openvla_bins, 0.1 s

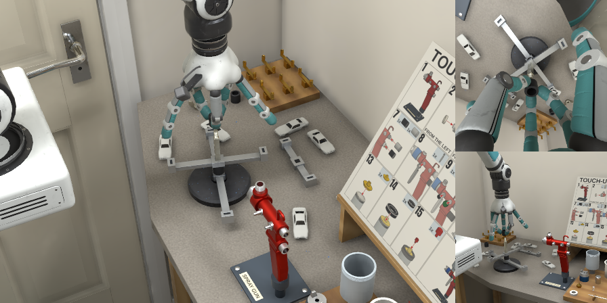R -24 -63 1374, 4 75 66, -14 -65 75, 17, tips 0 -15 146, 89 -29 145, 10 14 147, -10 14 146, -99 -32 141. Base. Camera 1030, -4 -75 -66

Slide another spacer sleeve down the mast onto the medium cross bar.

128 131 130 131 126 131 4 128 128 128 128 128 128 128 128 128 128 128 128 128 128 128 128 128 128
